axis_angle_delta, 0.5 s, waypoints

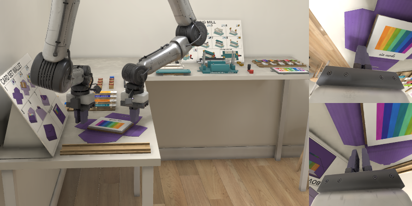R -148 2 844, 0 0 -100, 100 8 0, 11. L 24 106 844, 0 0 -100, -100 -8 0, 0. Base. Camera 707 -1215 1384, -39 87 -31, 91 42 1

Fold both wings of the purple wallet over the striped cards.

right position: -1.6 1.7 -0.7; rotation: 0.55 0.63 0.54 0.1; gripper: 0.0
left position: 1.8 -2.6 -0.9; rotation: -0.10 -0.99 0.03 0.2; gripper: 0.0
